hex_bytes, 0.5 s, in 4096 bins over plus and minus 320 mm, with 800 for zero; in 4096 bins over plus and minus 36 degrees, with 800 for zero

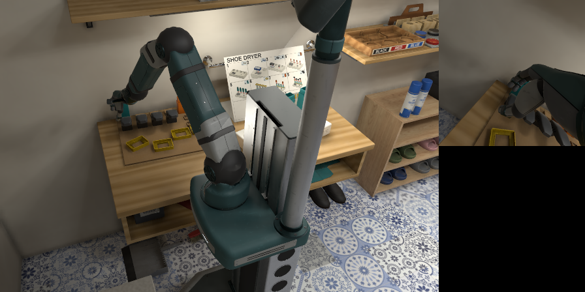R -402 784 1198, -33 94 6, -39 -20 90, 48, tips 15 16 124, 24 78 125, 6 78 125. Base. Camera 1751, 1 62 78, 100 -1 0

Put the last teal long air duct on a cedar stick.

74BA1B83D7B87E78DA803800800800800800800800800800800800800
